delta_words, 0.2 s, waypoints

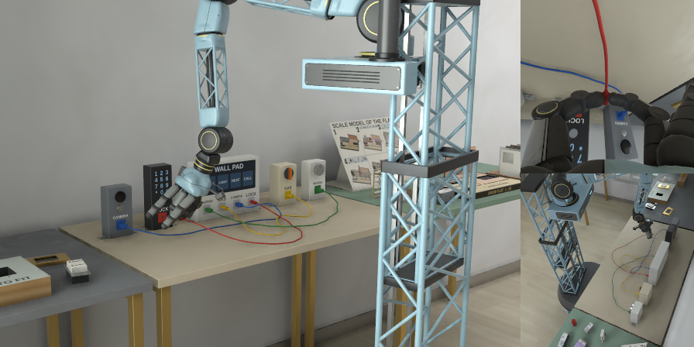R -248 571 2141, -42 90 9, -43 -11 -89, 5, tips 0 -17 157, 30 126 155, 0 11 161, -30 127 155. Base. Camera 638, 0 20 98, 100 -1 0

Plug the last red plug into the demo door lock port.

R left 5 down 4 away 29 cw 10 close 5t500521486i500500500m500466472r500500500 B500500500
